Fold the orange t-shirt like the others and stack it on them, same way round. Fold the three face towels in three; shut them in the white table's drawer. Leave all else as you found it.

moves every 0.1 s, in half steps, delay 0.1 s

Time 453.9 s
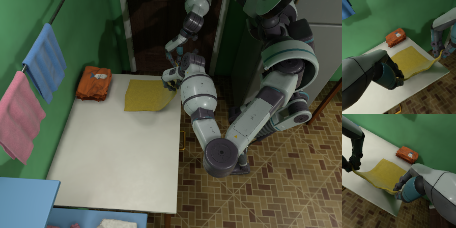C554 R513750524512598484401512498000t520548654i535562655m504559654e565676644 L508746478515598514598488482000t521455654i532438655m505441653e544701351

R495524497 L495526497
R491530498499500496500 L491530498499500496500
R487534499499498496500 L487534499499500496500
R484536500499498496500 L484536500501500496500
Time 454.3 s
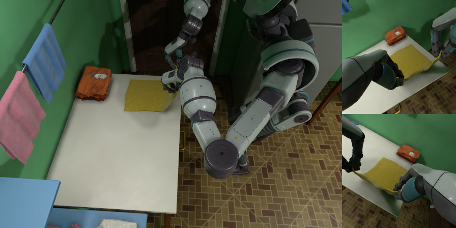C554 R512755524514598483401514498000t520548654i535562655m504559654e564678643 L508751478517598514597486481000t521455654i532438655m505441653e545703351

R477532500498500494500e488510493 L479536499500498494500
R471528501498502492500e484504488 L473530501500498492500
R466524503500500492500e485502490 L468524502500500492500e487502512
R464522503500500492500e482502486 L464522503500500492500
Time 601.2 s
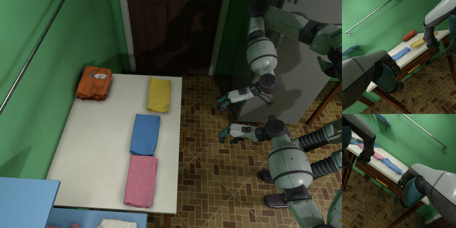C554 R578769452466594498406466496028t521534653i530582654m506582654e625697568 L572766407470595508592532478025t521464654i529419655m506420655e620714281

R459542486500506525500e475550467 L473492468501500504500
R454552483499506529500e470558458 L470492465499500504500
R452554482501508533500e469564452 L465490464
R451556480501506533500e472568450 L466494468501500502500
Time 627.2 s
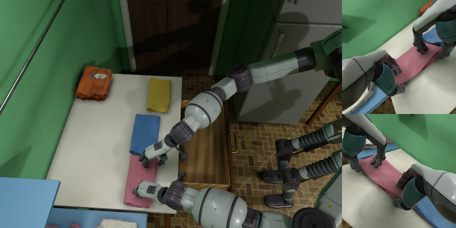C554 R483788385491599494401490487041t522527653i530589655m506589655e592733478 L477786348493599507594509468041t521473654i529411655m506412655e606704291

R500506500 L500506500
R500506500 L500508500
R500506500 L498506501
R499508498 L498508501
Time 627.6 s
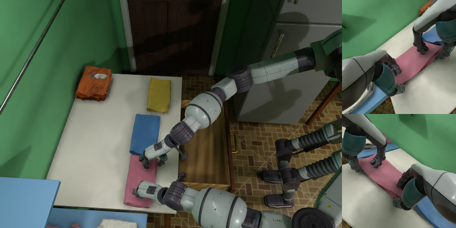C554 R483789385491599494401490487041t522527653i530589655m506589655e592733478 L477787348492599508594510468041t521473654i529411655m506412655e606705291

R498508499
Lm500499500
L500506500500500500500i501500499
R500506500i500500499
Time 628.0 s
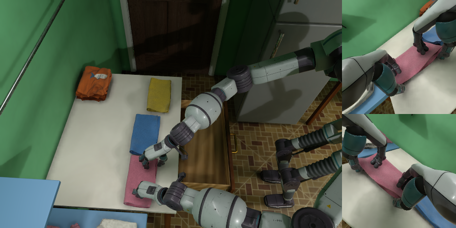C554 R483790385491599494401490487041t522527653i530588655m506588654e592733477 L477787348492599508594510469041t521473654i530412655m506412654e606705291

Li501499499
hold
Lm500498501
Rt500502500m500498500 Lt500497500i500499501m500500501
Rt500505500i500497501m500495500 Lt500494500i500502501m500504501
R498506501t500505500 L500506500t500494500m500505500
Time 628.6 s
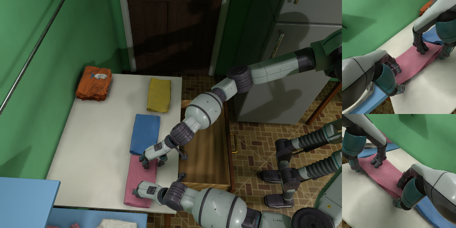C554 R483790385490599494401490487040t522528653i530589654m506588654e592733477 L477787348492599508594510469040t521472654i530411654m506412654e606705291

R498508501t500505500i500496500m500495500 L500508500t500494500i500504500m500506500
R500508500t500505500i500494500m500495500 Lt500495500i500505500m500506500
Ri500494500m500495500 L500508500t500495500i500505500m500505500
Rt499504500i500495500m500495500 L500510500t500495500i500505500m500506500
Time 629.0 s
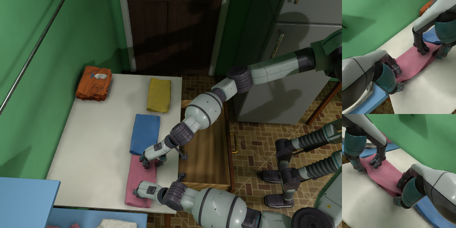C554 R483790385490599494401490487028t522535653i530583655m506583654e592733477 L476787348491599508594511469028t521465654i530416655m506417655e606705291

Rt499504500i500494500m500495500 Lt500495500i500505500m500506500
R500510500t499505500i500493500m500495500 Lt500495500i500505500m500506500
Rt500505500i500493500m500495500 Lt500495500i500505500m500506500
Rt500505500i500492499m500495500 Lt500495500i500506500m500506500
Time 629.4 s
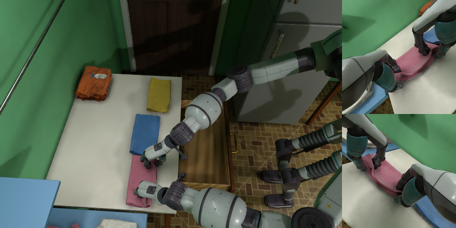C554 R483790385490599494401489487018t521539654i530577655m506578654e592733477 L476787349491599508594511468016t522459654i530421655m506423655e606705291

Rt500505500i500492499m500495500 Lt500494500i500506500m500506500
Rt500506499i500492499m500495500 Lt500494500i500506500m500500499
Rt500506499i500493499m500495500 Lt500493499i500507499
Rt500506499i500498499m500499500 Lt499492499i500507499m500498500
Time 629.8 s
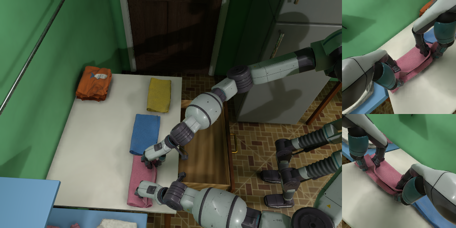C554 R483790385490599494401489486009t521543654i530572655m506574655e592733477 L476787349491599508594511468008t522455654i530426655m506427655e606705291

R499510502t500502500i500496499 Lt499494499i500503499
Rt501511496i500490496m500496498 Lt500487496i499510497m500503499
Rt502521492i499483494m500492497 Lt502477491i499517494m500507498
Rt503528489i499479492m500490496 Lt503470487i499522491m500510496
hold
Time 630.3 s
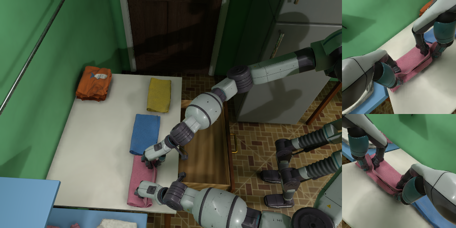C554 R483790385490599494401490486004t522546653i530569655m506571654e592733477 L476787349491599508594511469003t522451654i530428655m506427654e606705291

Li499521492
hold
Rm501493497
hold
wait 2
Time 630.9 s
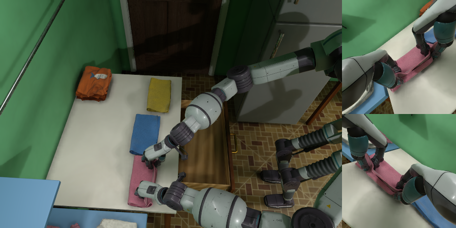C554 R483790385490599494401490487002t523546653i531569655m506569653e592733477 L476787349492599508594511469002t523451654i531428655m506428653e606705291

hold
hold
hold
hold
hold
R501512502
hold
R501510502
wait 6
L501508498t502476490i498517493m501505498
L501506498498500501500t500494496i499504497m500496500
L501504498499500502500t499515499i499488499m500486501
Lt499522500i500484500m500485501
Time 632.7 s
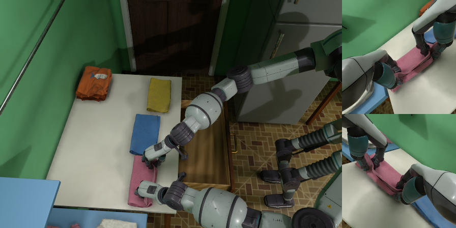C554 R483790385490599494401490487002t523546653i531569655m506569653e592734477 L477787349491599507594511468005t522452653i530427655m506427653e606705291

L499502496501500504500t499523500i499483500m500484501
L499500498501500504500t500512500i499488500m500489501
L502500499499500504500t500503500i499492500m500492501
L501498502499500504500
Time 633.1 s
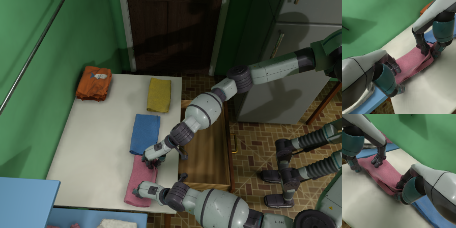C554 R483790385490599494401490487002t523546653i531569655m506569653e592734477 L477787348488599508594514469045t521474653i529409654m506409654e607705290

L500498500501500504500i500501500
L500496500502500506500i501504500m500502500
L502496499i501505500m500504500
L502496499501500504500m500504500
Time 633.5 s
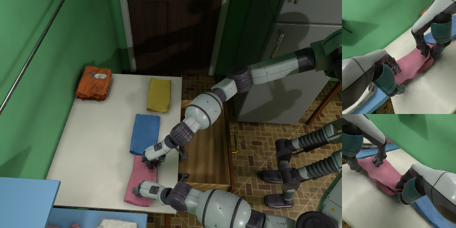C554 R483790385490599494401490487002t523546653i531568655m506569653e592734477 L477786348484598508593517468045t521473653i530409654m506407655e609705288

L500494500501500504500m500503500
L500494500500500506500
L500492500
L502494499501500504500
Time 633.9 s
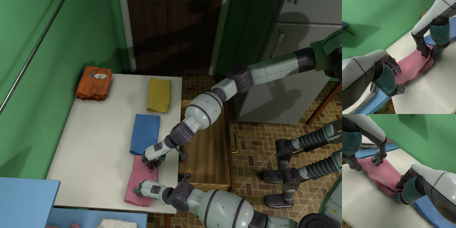C554 R483790385490599494401490487002t523546653i531568655m506569653e592734477 L477784348481598508593521469042t521473653i530411655m506411655e610705287

L500494500
L500498500501500502500
hold
hold
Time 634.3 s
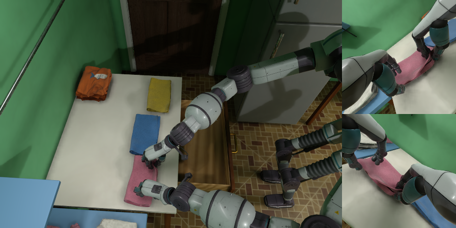C554 R483790385490599494401490487002t523546653i531568655m506569653e592734477 L477783348479597509592523469042t521473653i530411655m506411655e611705286

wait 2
L500502500
L502504499
L502506499501500502500
L504506499
L504508499
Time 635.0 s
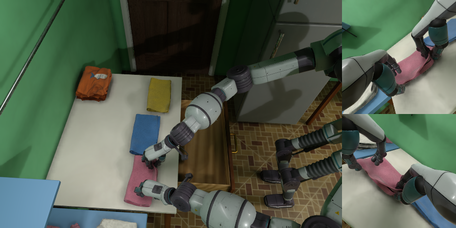C554 R483790385490599494401490487002t523546653i531568655m506569653e592734477 L478783348478597509592523469042t521473653i530411655m506411655e612706286

L502510499
L500512500
L500512500
L499512498
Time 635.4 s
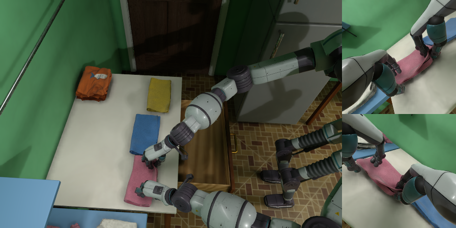C554 R483790385490599494401490487002t523546653i531568655m506569653e592734477 L479785348478597509592524469042t521473653i530411655m506411655e612707285

L499512498
L498512501
L498510501
R498502501500500500500 L500502500
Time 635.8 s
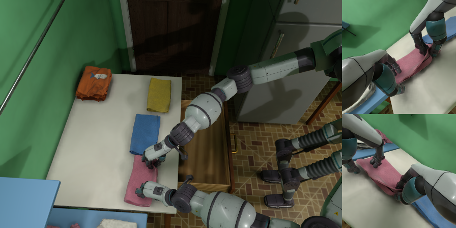C554 R483790385490599494401490487002t523546653i531568655m506569653e592734477 L479786348478597509592523469041t521473653i530411655m506411655e612707286

hold
Rt502527489
hold
hold
hold
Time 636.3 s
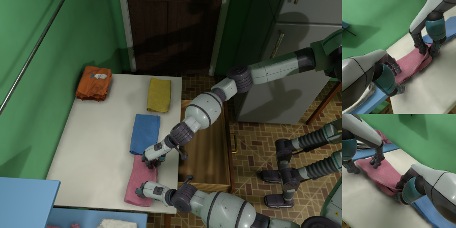C554 R483789385490599494401489487002t523546653i531568655m506569653e592733478 L479786348478597509592523469041t521473653i530411655m506411655e612707286

L498502501t500499500i500501500m500502500
R500504500 L498504501t500496500i500505500m500505500
Lm500505500
Lt500496500i500505500m500505500
L498506501t500496500i500505500m500505500
Lt500496500i500505500m500505500
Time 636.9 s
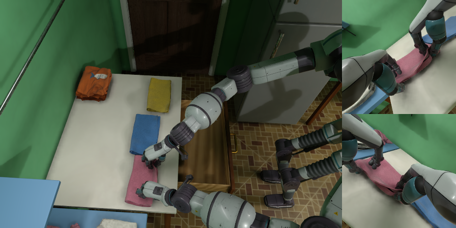C554 R483789385490599494401489487002t523546653i531568655m506569653e592733477 L478787348478597509592523469031t521469653i530417655m506417655e612707286

L498506501501500502500t500496500i500505500m500505500
Lt500496500i500505500m500505500
L498506499t500496500i500505500m500505500
Lt500496500i500506500m500506500
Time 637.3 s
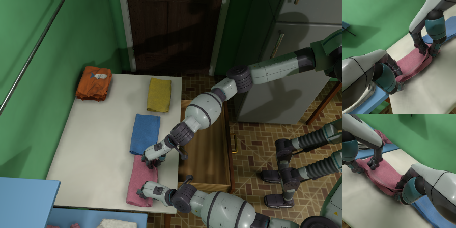C554 R483789385490599494401489487002t523546653i531568655m506569653e592733477 L478787348477597509592524469019t522463653i530423655m506424655e612708286

L496508501t500496500i500506500m500506500
Lt500495500i500506500m500506500
L498508501501500502500t500495500i500507499m500507499
L498510501t500493500i500508499m500502499
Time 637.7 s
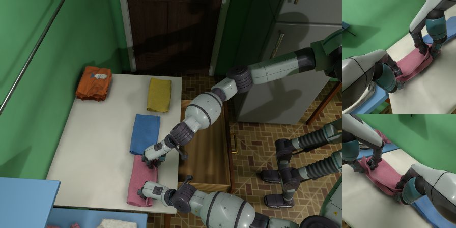C554 R483789385490599494401489487002t523546653i531568655m506569653e592733477 L478787348477597509592525469011t522460654i530429655m506429655e612708286

L498510499t499493499i500507499
L498510499t499493499i500507499
Lt500493498i499506498m500503499
Lt501483494i499512495m500507498
Lt502473490i499518492m500510496
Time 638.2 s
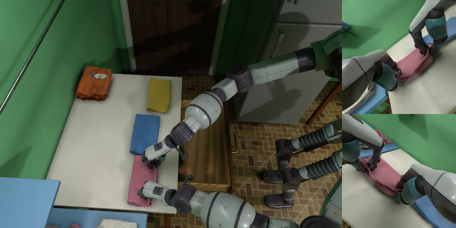C554 R483789385490599494401489487002t523546653i531568655m506569653e592733477 L478787349476597509592526469007t522458654i530432656m506430654e612708286

Lt502471489i499520491m500510496
hold
hold
Lm501508496
Lt502472489
L499510498
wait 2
R498502501 L500506500
R498500501 L500504500
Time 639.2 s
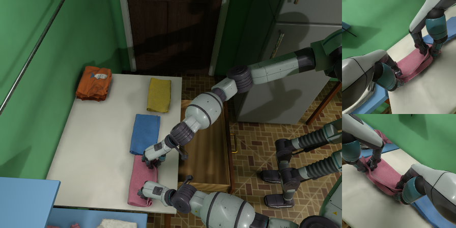C554 R483789385490599494401489487002t523546653i531568655m506569653e592733477 L477787349476597509591526469003t523456653i530433655m506433654e612708286

R499496498 L500498500499500496500
R499492498501500502500 L498494501
R499488498i498481492 L498490501501500496500
R500486500 L500486500
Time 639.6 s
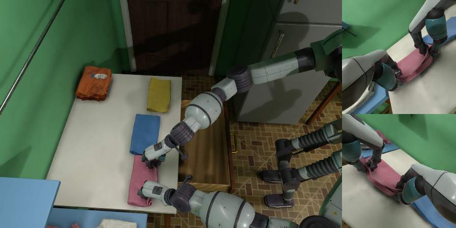C554 R483788385490599494402489487002t523546653i531568655m506569653e592733478 L477786349478597509592524469002t523456653i530433655m506433654e611708286

R499484498501500502500 L501482502501500496500
R499484498 L501484502499500496500
R499486498 L499486502499500496500
R499488498 L498488501
